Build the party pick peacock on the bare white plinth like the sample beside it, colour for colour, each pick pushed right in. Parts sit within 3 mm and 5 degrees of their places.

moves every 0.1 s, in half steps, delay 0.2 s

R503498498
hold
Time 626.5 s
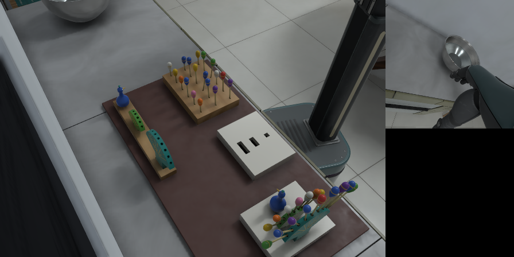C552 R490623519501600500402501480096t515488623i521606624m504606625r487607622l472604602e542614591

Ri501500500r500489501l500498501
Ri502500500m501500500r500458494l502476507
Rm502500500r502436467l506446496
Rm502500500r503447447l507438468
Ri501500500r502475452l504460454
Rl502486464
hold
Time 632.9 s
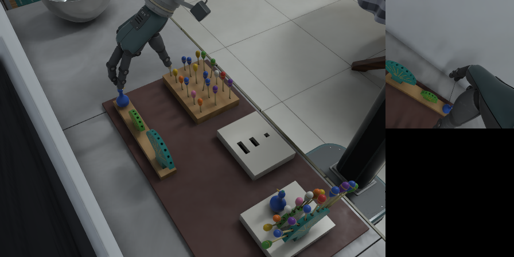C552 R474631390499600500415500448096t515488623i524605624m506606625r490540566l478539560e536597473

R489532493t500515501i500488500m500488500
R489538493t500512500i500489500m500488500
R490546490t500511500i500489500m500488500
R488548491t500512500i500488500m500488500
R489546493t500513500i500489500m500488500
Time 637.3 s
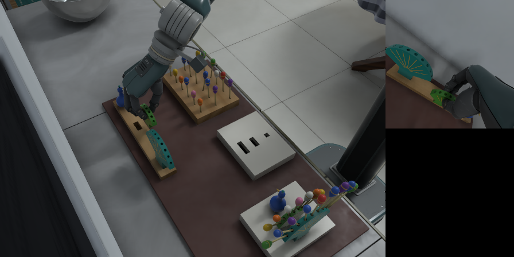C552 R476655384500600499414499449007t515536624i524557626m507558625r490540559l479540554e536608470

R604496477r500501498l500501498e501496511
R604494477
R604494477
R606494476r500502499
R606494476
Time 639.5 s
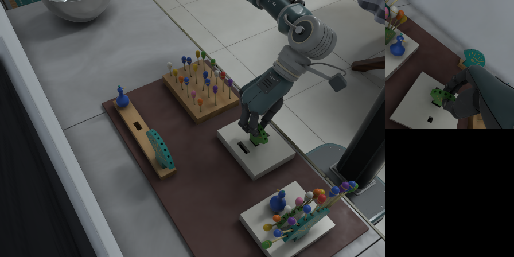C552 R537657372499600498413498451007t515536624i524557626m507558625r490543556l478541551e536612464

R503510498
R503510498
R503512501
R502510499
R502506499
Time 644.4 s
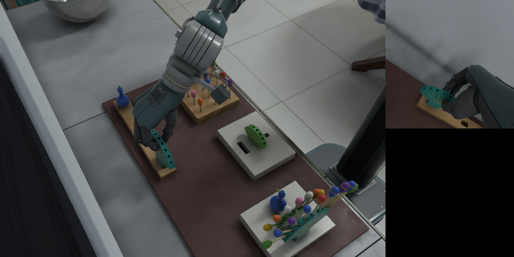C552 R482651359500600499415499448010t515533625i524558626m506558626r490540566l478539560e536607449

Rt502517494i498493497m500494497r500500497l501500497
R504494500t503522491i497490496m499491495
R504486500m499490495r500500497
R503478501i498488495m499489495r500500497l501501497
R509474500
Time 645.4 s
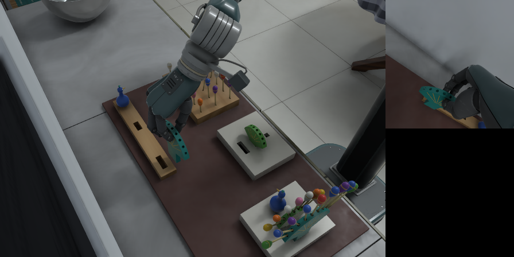C552 R492644361499600499415499448007t515535624i524556625m506557625r490540559l479540554e535604454

R605494514e500500525
R605496514r500501499l500501499e500498521
R600496514e500500509
R585502511e500504504
R562508508499502498500r500501499l500501499e500506504
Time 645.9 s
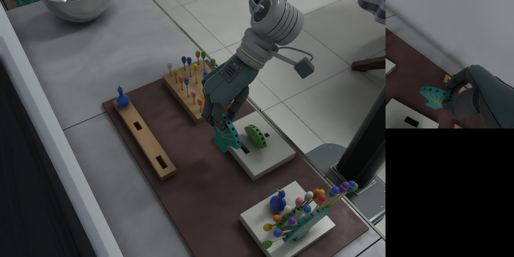C552 R520642366499600499415499448007t515535624i525557625m506557625r490541557l479540552e535604461

R534508503
R513502502
hold
hold
R503500498
R503504498
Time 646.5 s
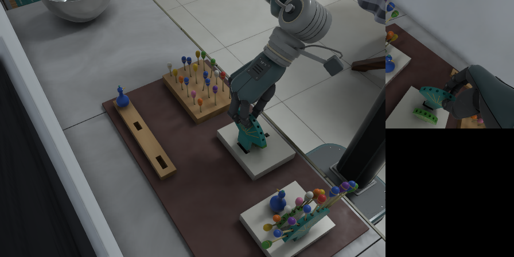C552 R530643368500600498414499449007t515535624i525557625m506557625r490542556l478542551e535604462

R503508498503504501500
R502510499
R503510498
R503510498
R502508499
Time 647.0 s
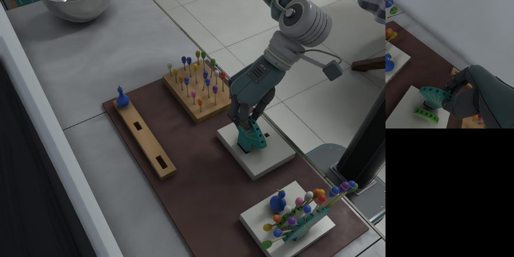C552 R530645368500600500413500450007t515535624i525557625m506557625r490542556l478542551e535605461

R502508499
R504508500
R504510500
R502510499
R502508499
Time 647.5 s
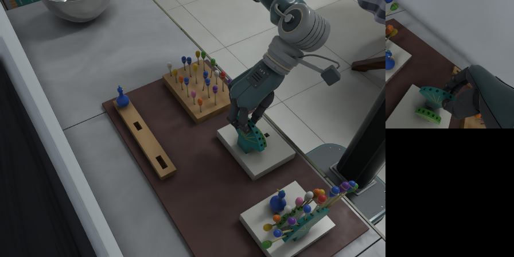C552 R530648368500600499413500450007t515535624i525557625m506557625r490542556l478542551e535606461

R503506501
hold
hold
R503502498500502500500
hold
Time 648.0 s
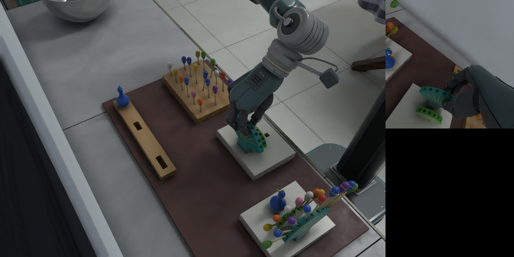C552 R530650368500600499413499450007t515535624i525557625m506557625r490542556l478542551e535607461

hold
R502500499t502513496i498493498m500494498
Rt500502500i500499500m500499500
Rt500499500i500501500m500501500
R504500500t500499500i500502500m500501500
Rt500499499m500502499
R503498498t500498500i500502500m500503500
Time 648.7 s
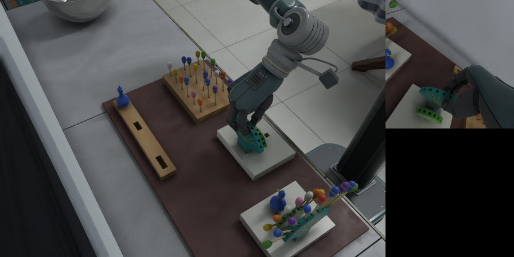C552 R530650368500600499413500451010t514533625i525558626m506558625r490542556l478542551e535608461

R502494499t500498500
R502486499i500502500m500501500
R504474500t501500500i500502500r500498503l500499501
R501466502i499502500r500498506l500498505
R479466512m500501500r500499505l500499504
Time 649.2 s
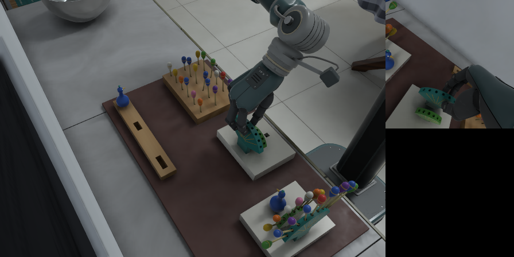C552 R530648368500600499413500451014t514531624i525560626m506561625r490542556l478542551e535607461

R456474523500504500500t500498500i499503499m500503500r500500503l501499506
R450486526500516500500t500492500i500508499m500509500r500500502e500488521
R459494521500526500500t500488500i500512500m500512500r500500502l501499504e500490507
R463496519500530500500l500500502
R461498520501532502500r500500502
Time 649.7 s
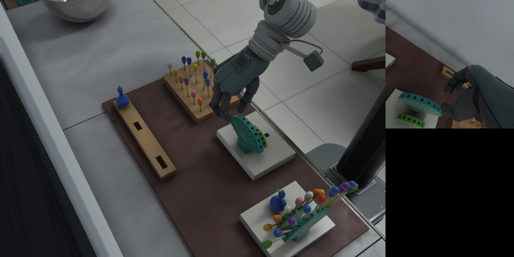C552 R521642372500600499409500458024t515528624i524566625m506566625r490540562l479539558e535604465

R445498529501534502500r500500502l500500501
R430500535500536500500
R422500540500538500500r500500502
R422500540500538500500
R423498539500536500500e500494500
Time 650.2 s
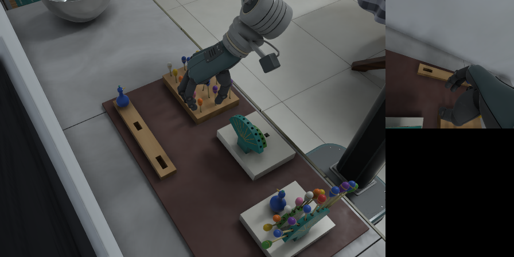C552 R506641379500600499401500488039t515520624i524574625m506574625r490540565l479539560e535603465

R423500539501536502500e499488494
R423498539501536502500e498494485
R423500539501538502500e499502478
R423500539501538502500e500496475
R427502537500536500500
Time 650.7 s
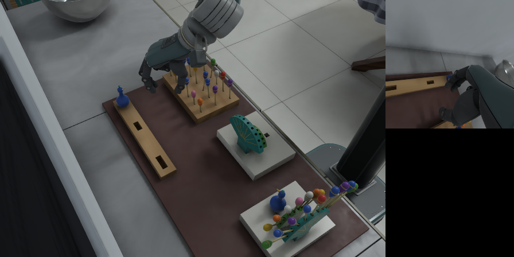C552 R483641390500600500403500523040t515519624i524574625m506574625r490540566l479539560e535602463

R442504531500534500500
R457508522501532502500
R466508517501532502500
R464514518501530502500
R460538523501522502500
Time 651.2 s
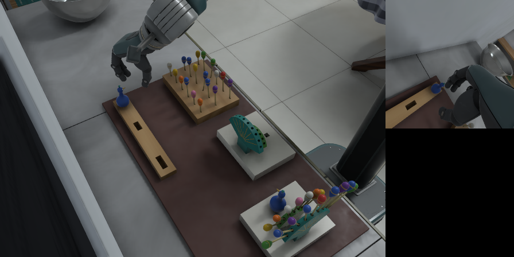C552 R466643398500600500415500553040t515519624i524574625m506574625r490540566l479539560e535601455

R457564525500512500500
R469572518500506500500
R488562507501504502500
R500534500
R504510500
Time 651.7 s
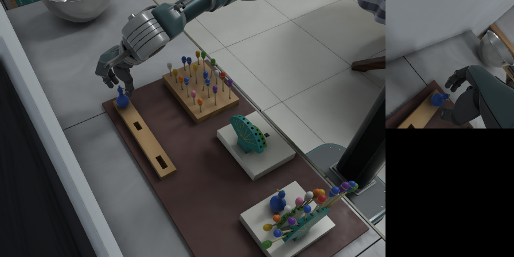C552 R455657403500600500424500565040t515519624i524574625m506574625r490540566l479539560e536605445

hold
hold
R502508503
R501520506498498501500
R502528503
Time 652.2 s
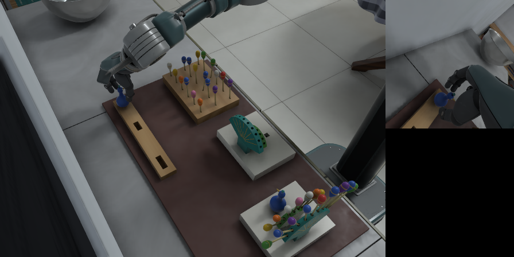C552 R455660404499600500424499565040t515519624i524574625m506574625r490540566l479539560e536608444

R503526501
R503518498500500500500
R504512500t500503500i500497500m500498500
R504506500t500505500i500495500m500496500
Ri500495500
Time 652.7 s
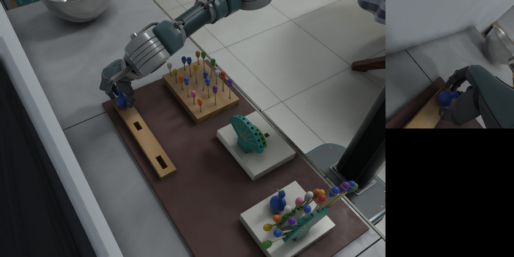C552 R455666404500600500424500565040t515519624i524574625m506574625r490540566l479539560e537611444

Rt500504500i500495500m500496500
R504498500t500504500i500495500m500496500
Rt500504500i500494500m500496500
Rt500499500i500499500m500496500
Rt501504499i500498499m500499500
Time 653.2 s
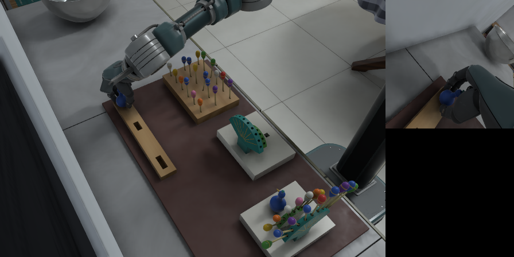C552 R455667404499600500424500565028t515524624i524567626m506568625r490540566l479539560e537611444

Rt501510498i499496499m500498499r500500498l500500498
Rt501516496i499493498m500496498r500500497l501500497
Rt501513497
R504492500t501513497i499492498m500494498r500500497l501501497
R503486501r500500497
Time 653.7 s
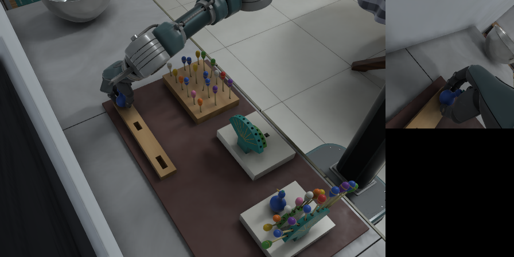C552 R455667404499600500424500565026t515526624i524567626m506568625r490540564l479539558e537611444

R503480501l500500498
R509474500r499500497l500500498e497484502
R530458492t502514497l500500498
R557444483i499492498m500494498r500500497l500501498
R580450475r500501497l500501498
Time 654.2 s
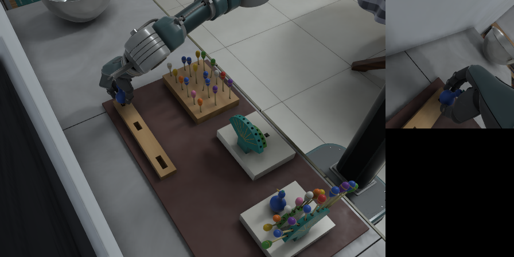C552 R456663404499600500424500565026t515526624i524566626m506567625r490540560l479540554e537609445

R596466470l500501498
R601478468
R603482467e499500510
R603484467500502500500r500502499l500501499e499498503
R602482465e498482497
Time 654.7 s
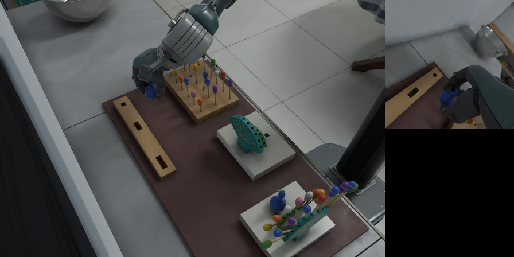C552 R478653397499600500424499565026t515526624i524566626m506567625r490541557l478541551e535607455

R604484464499500498500e497464490
R604482464e497452483
R605482466e498446476
R605482466
R603484467
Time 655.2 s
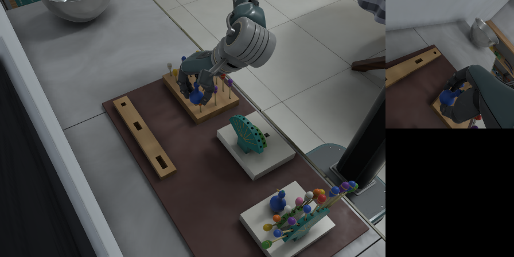C552 R505648389499600499424499565026t515526624i524566626m506567625r490543556l478542551e535601455

R604486464
R604490464e517398444
R603500467e524392438
R590526472e526430437
R572558477e524466438
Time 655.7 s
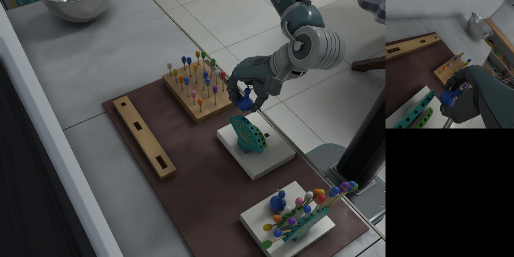C552 R532645381499600500424499566026t515526624i524566626m506567625r490543556l478542551e536586444

R542568485e514498455
R519558494e502524476
R506534499e499520489
hold
hold
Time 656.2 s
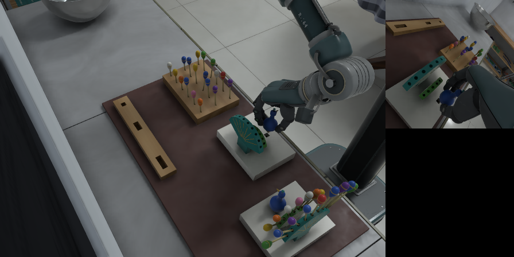C552 R545659377500600500425500566026t515526624i524566626m506567625r490543556l478542551e541579431

hold
R503502498
R502506499
R502510499
R502510499
R503510498
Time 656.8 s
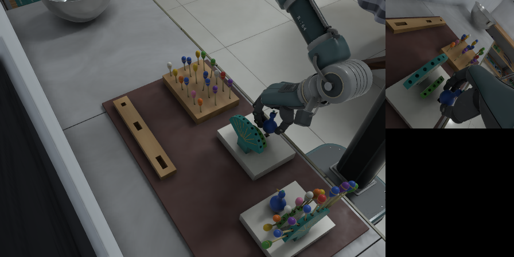C552 R545660377500600500425500566026t515526624i524566626m506567625r490543556l478542551e541580430

R504508500
R503508501
R503510501
R502512499
R502498499
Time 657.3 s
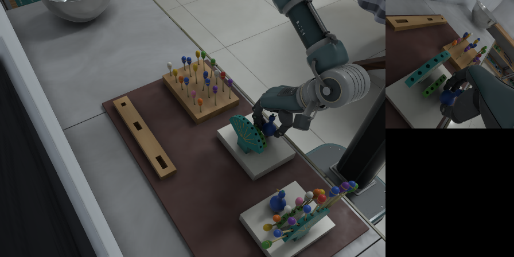C552 R545663377500600500425500566026t515526624i524566626m506567625r490543556l478542551e541581430

hold
hold
hold
hold
hold
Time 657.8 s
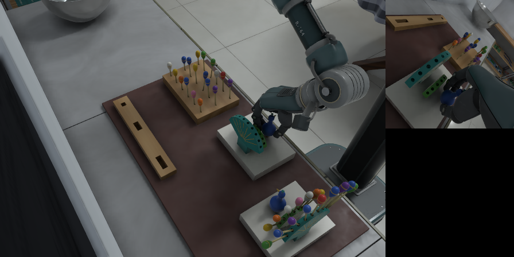C552 R545663377500600500425500566026t515526624i524566625m506567625r490543556l478542551e541582430

R503496501
R501496502
R501496502
Rt503515496i498492498
R502498499
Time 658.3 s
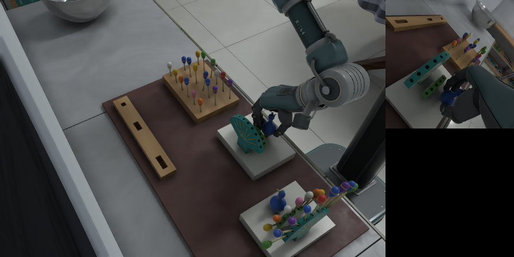C552 R545662377500600500425500566026t515526624i524566625m506567625r490543556l478542551e541581430

hold
hold
hold
R504500500501500502500
R503502498505500504500t501514496
R505504497505500504500
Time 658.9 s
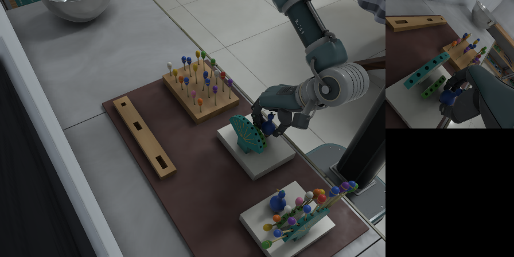C552 R545662377500600500425500566026t516526624i524566626m506567625r490543556l478542551e541581430

R503506498
R503508501
R503508501
R502510499
R502510499
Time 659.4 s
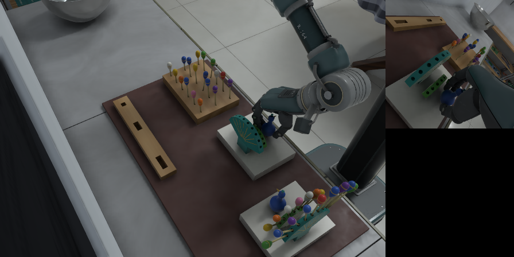C552 R545664377498600502425497566026t516526624i524566626m506567625r490543556l478542551e541582428

R503508498
R503506498t500514497
hold
hold
Rt500511498i499494499m500495499
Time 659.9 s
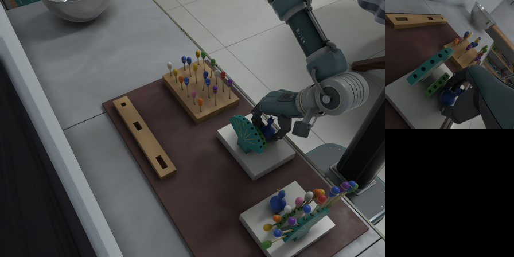C552 R545666377498600502425497566026t515526624i524566626m506567625r490543556l478542551e541584428

R503500501t500504499i500498499m500498499
Rt500499500i500501500m500501500
Ri500502500
Rt500498500i500502500m500502500
R503498498t500498500i500503500m500503500
R503494498i500502500
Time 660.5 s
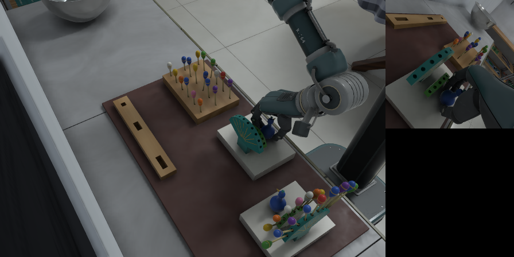C552 R545666377498600502425497566029t515524624i524568626m506569625r490543556l478542551e541584428

R502488499i500503500m500501500r500499501l500499501
R503476501r500499502
R503460501r500498506l501498505
R503438501501494502500r500499504l501499503e509444508
R501418502500490500500t500503500i500496500m500498501r500499508l501498507e517420513
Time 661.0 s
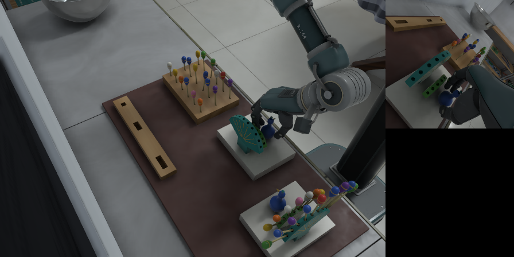C552 R545662377498600502425497566034t515522624i524571626m506571625r490542557l478541552e541582428

R495406515500488500500t500506500i500494500m500496501e512424537
R485410530500486500500m500496500e502442561
R480442537500480500500t500505500i500494500m500494500
R480474534500476500500t500501500i500499500m500499500
R481490532500474500500t500505499i499497499m500497499r500500499
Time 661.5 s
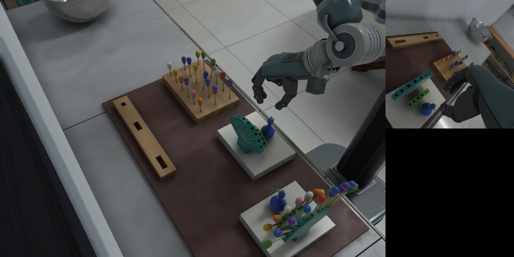C552 R542641381497600501418497557024t515528624i524566626m506567625r490540566l479539559e544565437

R481492532500474500500t500501500i500498500m500497500r499500500
R480496534500476500500t500503499i500497499m500498499
R480502537500480500500t501506498i499496499m500496499r500500498l500501499
R480508537500480500500t500501500i499500500m500499500r500500501l500500501
R478508538500478500500t500502500i500499500m500499500r501500500l501500500e501506566
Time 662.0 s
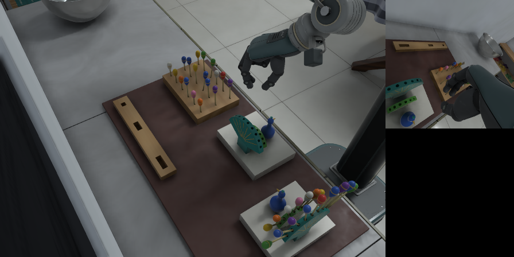C552 R536639390498600500407498537016t515531624i524562625m506563625r490540566l479539559e541563454

R468510553500472500500t500505499i500497499m500497499r500500498l500500498e505512589
R459512569500466500500t499498501i501501501m500501501r500500501l501500500e512524618
R455516579500464500500i500502501m500501501r500500501l500500501e521536629
R456516576500462500500e528556634
R457516573500462500500i500501500m500501500e538570630
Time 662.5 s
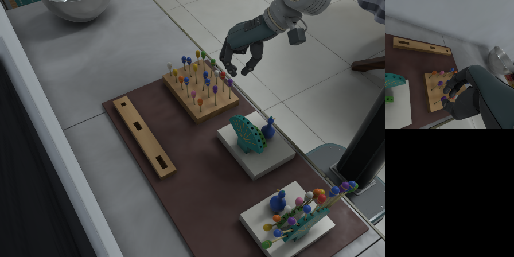C552 R527642405499600499401500511011t515535623i524560625m506561625r490540565l479539558e542566477

R457516573500464500500t500499500
R466512561500470500500
R475508544500476500500e540548569
R477508536500480500500
R478510538500480500500
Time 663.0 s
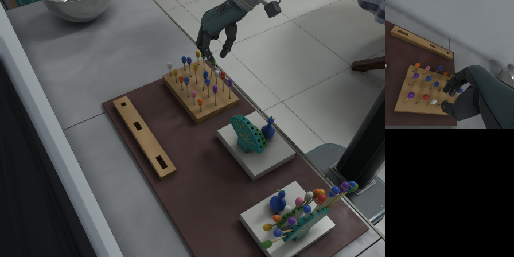C552 R516646423501600497402500479016t515531624i524562625m506562625r490540566l479539560e552581508

R481508539500476500500
R481510539500474500500
R480510537499472498500
R480512537501474497500
R478514538500484500500
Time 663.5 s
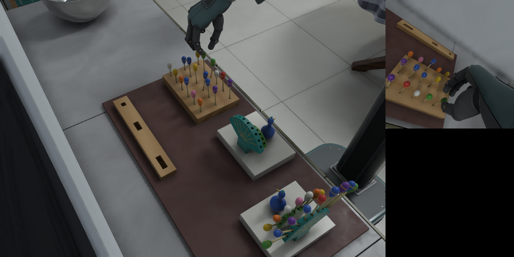C552 R509649433502600497409501458016t515531624i524562625m506562625r490540566l479539560e561590520

R479518535
R488512523500498500500
hold
hold
hold
